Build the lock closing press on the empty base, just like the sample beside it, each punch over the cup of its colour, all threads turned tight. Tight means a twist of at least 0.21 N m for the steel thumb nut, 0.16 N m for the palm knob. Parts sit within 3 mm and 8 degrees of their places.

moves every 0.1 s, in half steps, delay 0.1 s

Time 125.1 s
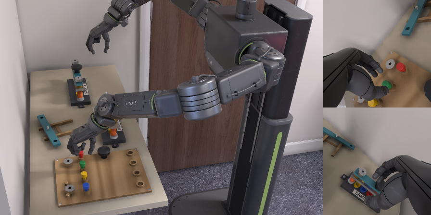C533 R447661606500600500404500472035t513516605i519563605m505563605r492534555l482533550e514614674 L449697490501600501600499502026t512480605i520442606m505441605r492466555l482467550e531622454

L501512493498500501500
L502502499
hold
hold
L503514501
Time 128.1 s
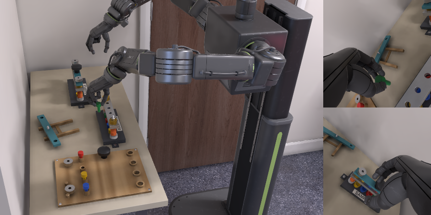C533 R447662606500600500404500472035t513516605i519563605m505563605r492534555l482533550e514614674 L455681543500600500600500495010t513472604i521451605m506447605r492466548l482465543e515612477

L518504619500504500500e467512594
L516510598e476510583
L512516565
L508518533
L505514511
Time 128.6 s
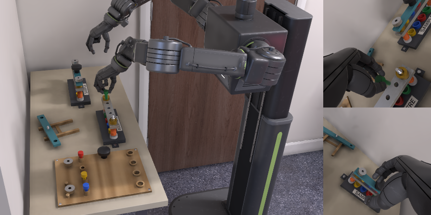C533 R447662606500600500404500472035t513516605i519563605m505563605r492534555l482533550e514614674 L459683565500600500600500493010t513472604i521451605m506447605r491465547l482465543e509614495

hold
hold
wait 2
L502500499
L504504498
L504508498
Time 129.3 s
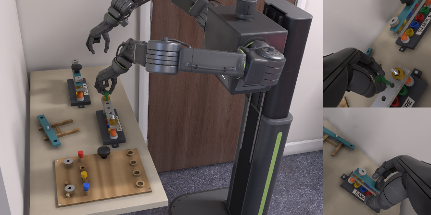C533 R447662606500600500404500472035t513516605i519563605m505563605r492534555l482533550e514614674 L459685566500600500600500493010t513472604i521451605m506447605r491465547l482465543e509616497

L506512499
L504512500
L504512498
L504510498
L504512498
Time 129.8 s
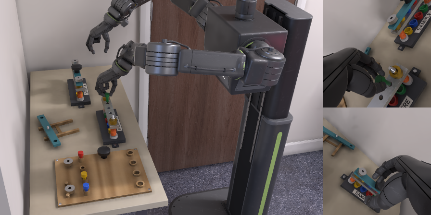C533 R447662606500600500404500472035t513516605i519563605m505563605r492534555l482533550e514614674 L459687566500600500600500493010t513472604i521451605m506447605r491465547l482465543e508617497

L504512498
L502512499
L502512499e498526496
L503512501e498532496
L502512499e498532496
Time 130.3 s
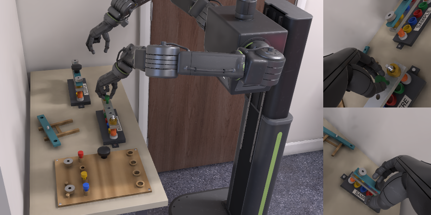C533 R447662606500600500404500472035t513516605i519563605m505563605r492534555l482533550e514614674 L459690566500600500600500492010t513472604i521451605m506447605r491465547l482465543e508620497

L502512499e500518500
L502512499e499514503
L503512501e500508504
L503510501e499510503
L503510501e500510504
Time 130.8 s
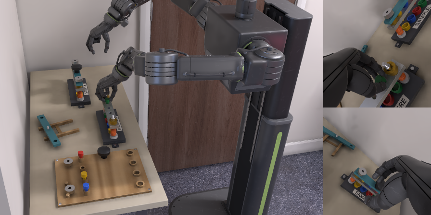C533 R447662606500600500404500472035t513516605i519563605m505563605r492534555l482533550e514614674 L459693566500600500600500493010t513472604i521451605m506447605r491465547l482465543e508624497

L503508501t503486496m499508497r500499500e498510501
Le498508501
L503504501
hold
hold
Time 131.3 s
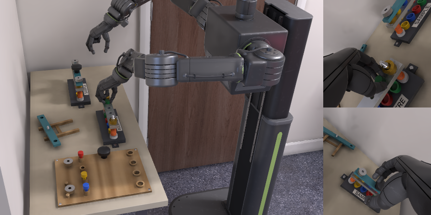C533 R447662606500600500404500472035t513516605i519563605m505563605r492534555l482533550e514614674 L459694566500600500600500493009t514472604i520452605m505448605r491464547l482465543e508625497

Lt501493498i499504499m500503499
L503498501t499500500i500501500m500501500
Lt500501500i500499500m500499500
L503496501t500501500i500498500m500498500
L502488499t500501500i500497500m500497500
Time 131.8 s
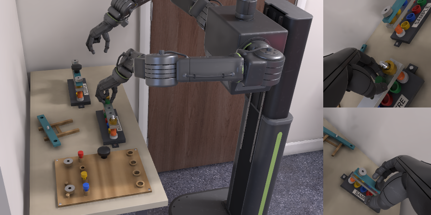C533 R447662606500600500404500472035t513516605i519563605m505563605r492534555l482533550e514614674 L459694567500600500600500493012t513474605i520451605m504447605r491464547l482465543e508625497

L503478497t500499500i500499500m500501500
L498472481t500504500i501493500m500496500r500500501l500500501
L495472459t500505500i500490500l501502502
L486480425500498500500i500493500r500502505l500502504e514482443
L482488396500496500500m501498500r500501503l500501503e520484427
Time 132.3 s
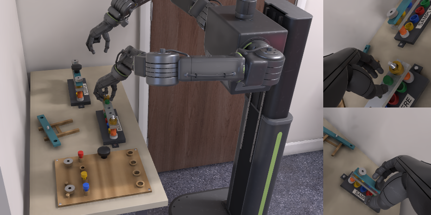C533 R447662606500600500404500472035t513516605i519563605m505563605r492534555l482533550e514614674 L458690563500600500600500492023t513478605i521442605m505443605r491464548l482466544e508623494

L478498378r500502504e526488421
L475502371500494500500r500501503l500500501e532496415
L474508369500494500500l500500501e535500421
L474510369500494500500r500500502l501500501e538500424
L476514368500494500500l501500501e536504433
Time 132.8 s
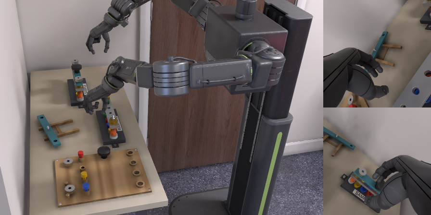C533 R447662606500600500404500472035t513516605i519563605m505563605r492534555l482533550e514614674 L452690537500600500600500496025t513479605i520441605m505442605r492467554l481467547e514621477

L477516370500494500500r500500501l500500501e538510437
L476520373500494500500l500500501e536514444
L478524378498494501500l500500501e531514456
L481526394e523514468
L486526414498496501500e518516477
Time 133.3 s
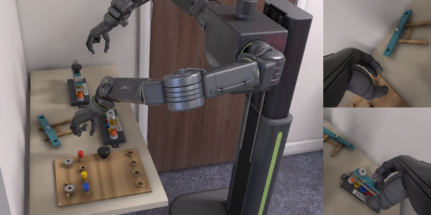C533 R447661606500600500404500472035t513516605i519563605m505563605r492534555l482533550e514614674 L446695510500600500600500500025t513480605i520441605m505441605r492467555l482467549e522622464

L491526445l501500501e511518486
L498524470e503516497
L500516489e498510501
hold
hold
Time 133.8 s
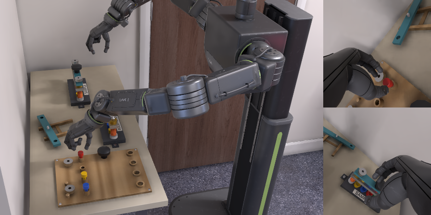C533 R447662606500600500404500472035t513516605i519563605m505563605r492534555l482533550e514614674 L444700501500600500600500501025t513480605i520441605m505441605r492467555l482467550e524625460

hold
L502512499
L502524499501500502500t500496499i499502500m500502500
L502530499t500494499i499504500m500504500
L504528500t500495500i500504500m500504500
L504516500i500504500m500504500
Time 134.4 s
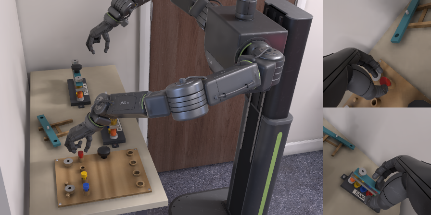C533 R447662606500600500404500472035t513516605i519563605m505563605r492534555l482533550e514614674 L444703501500600500600500501021t513477604i520443605m505443605r492467555l482467550e524628461

L504508500t500498500i500504500m500504500
Lt500496500i500504500m500504500
Lt499500500i500505500m500505500
Lt500499500i500501500m500501500
Lt500493498i499502499m500502499l500500499
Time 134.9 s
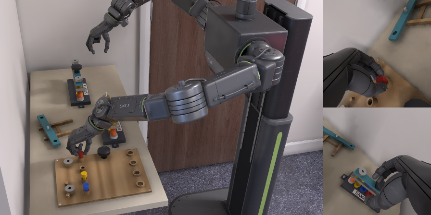C533 R447661606500600500404500472035t513516605i519563605m505563605r492534555l482533550e514614674 L445705501499600500600501501013t513474605i520449605m506448605r492467555l482467550e524629461

Lt501486495i499503498m499504497r500500498l500500498
L502498499t502484495i499506498m499506497
L502486499t501486495r500500497l500500498
L502472499t501487496i499507498m500508497l501500498
L503450503r500500498
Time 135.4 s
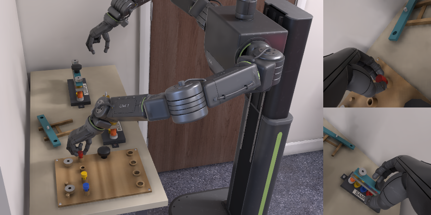C533 R447662606500600500404500472035t513516605i519563605m505563605r492534555l482533550e514614674 L444705501499600500600501501011t513472604i520448605m505448605r492467553l482467548e524629461

L507434510r500500498l500500498e503460497
L514426535e494454507
L521428567m500507497r500500498l500500498
L529438594
L533446608
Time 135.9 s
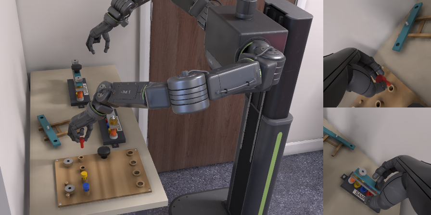C533 R447662606500600500404500472035t513516605i519563605m505563605r492534555l482533550e514614674 L446692506499600500600501502011t513472604i520449605m505449605r492467550l482467545e524621461

L535458618r500499499l500499499e467476550
L536466620e464478558
L537474622e460482568
L538478623e462486572
L539486621r500499499l500499499
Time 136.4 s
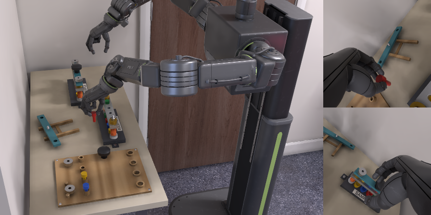C533 R447662606500600500404500472035t513516605i519563605m505563605r492534555l482533550e514614674 L453683531499600500600501502011t513472604i520449605m505449605r492466549l482466544e518616471

L536492615
L532500600502502499500
L524508579
L518514549r499499499
L511516526
